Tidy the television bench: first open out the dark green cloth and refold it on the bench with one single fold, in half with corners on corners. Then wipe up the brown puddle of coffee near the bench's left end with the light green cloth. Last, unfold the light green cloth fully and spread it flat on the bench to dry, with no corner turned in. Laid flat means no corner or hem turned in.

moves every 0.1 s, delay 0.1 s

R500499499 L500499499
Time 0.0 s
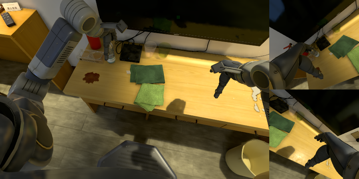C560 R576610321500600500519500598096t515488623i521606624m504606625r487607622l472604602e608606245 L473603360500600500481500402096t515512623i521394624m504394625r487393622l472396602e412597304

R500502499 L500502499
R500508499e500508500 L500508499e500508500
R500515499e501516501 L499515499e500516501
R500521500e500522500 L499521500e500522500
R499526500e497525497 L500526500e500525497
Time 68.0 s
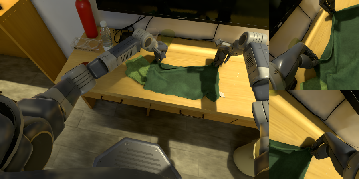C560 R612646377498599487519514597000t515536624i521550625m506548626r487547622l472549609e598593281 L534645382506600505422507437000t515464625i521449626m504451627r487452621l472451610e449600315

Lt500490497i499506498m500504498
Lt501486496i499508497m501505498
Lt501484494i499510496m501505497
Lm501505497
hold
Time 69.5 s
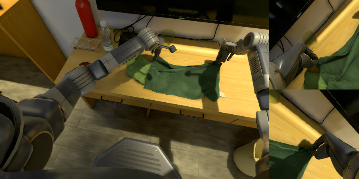C560 R612638375500600496519504598000t515536624i521550625m506548626r487547622l472549609e601597275 L529638386505599510459511409000t516461625i522451625m507452626r487452621l472451610e449601315

R499493498503500499500 L493495505501483499500
R499494498503500500500 L494494505501483499500
R499495497502500500500 L494494505502484500500t504466483
L496496503501490500500
R499498499
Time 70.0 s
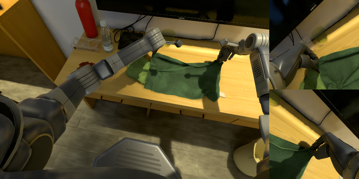C560 R611636374500600500519500598000t515536624i521550625m506548626r487547622l472549609e603598272 L526636389502599514489514402000t516461625i522451625m507452626r487452621l472451610e454600315

hold
hold
hold
hold
hold
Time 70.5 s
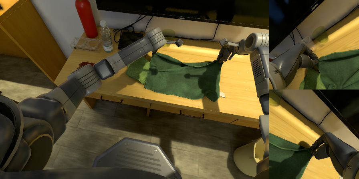C560 R611636374500600500519500598000t515536624i521550625m506548626r487547622l472549609e603598272 L526636390502599514490514402000t516461625i522451625m507452626r487452621l472451610e455600315

R504500502 L498500503502500500500
R509500505 L497501506503500500500
R508502506 L497504508503500499500
R506505506 L498505508503500499500
R504507507 L500507507503500500500
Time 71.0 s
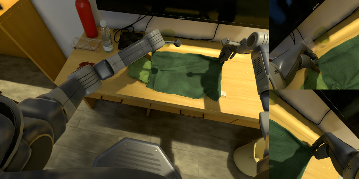C560 R614637377500600500519500598000t515536624i521550625m506548626r487547622l472549609e602596273 L525637393502598518490518402000t516461625i522451625m507452626r487452621l472451610e454600315

R503509507 L500510506503500500500
R502510506 L500511505503500500500
R501511504 L500511505502500500500
R501511503 L500512504e502498500
R500511502 L499511502501500499500
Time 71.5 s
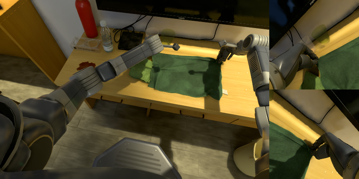C560 R616643380500600500519500598000t515536624i521550625m506548626r487547622l472549609e600595277 L526643396502598522490522403000t516461625i522451625m507452626r487452621l472451610e456601314

R500506500 L499506501
R500501499
hold
L499499499
hold
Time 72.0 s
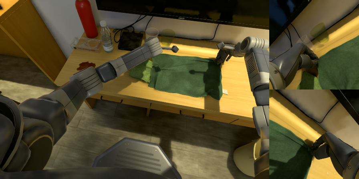C560 R616645381500600500519500598000t515536624i521550625m506548626r487547622l472549609e599596278 L526646397503597523490523403000t516461625i522451625m507452626r487452621l472451610e456601314

hold
hold
hold
hold
hold
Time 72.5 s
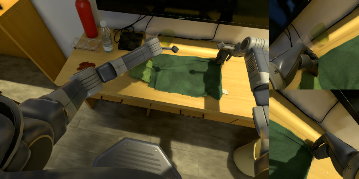C560 R616646381500600500519500598000t515536624i521550625m506548626r487547622l472549609e599596278 L526646397503597522490523403000t516461625i522451625m507452626r487452621l472451610e456601314

hold
hold
R500500501t504532485 L499500499
R500501502t503526490i498486494m499493496r500503500l500502500 L499501498t502473488i497514493m498507495r500499501l500498500
R501500502t501510496i500500498m499505498r500510501l500508501 L499501497t501492496i499498500m498497498r500492501l499490501
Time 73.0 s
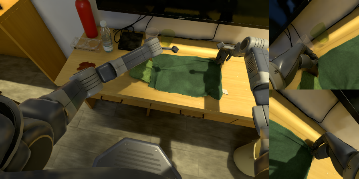C560 R616646381500600500519500598000t515536624i521550626m505548626r487547622l472549609e599595278 L526646397503597522490523403000t516461625i522451625m507451626r487452621l472451610e456601314

R502500502t501503500i501504500m499507499r500507500l500507500 L498500497t499499499i498497499m498495499r500493500l500493500
R503500503t501495500i502509499m500514500r500509499l500510500 Lt499509500i497490499m499488500r500490500l500489500
R502496504t500496500i501507499m500507500r500505500l500505500 L499497498t499505501i498494499m499493500r500495500l501496499
R500485501t500493500i501509499m500506500r500508500l501507500 L500486495t500509501i499490500m500492500r500492500l501494499
R498474496t500496501i500505501l501505500 L499475492500501500500t500504500i500495500l500495500
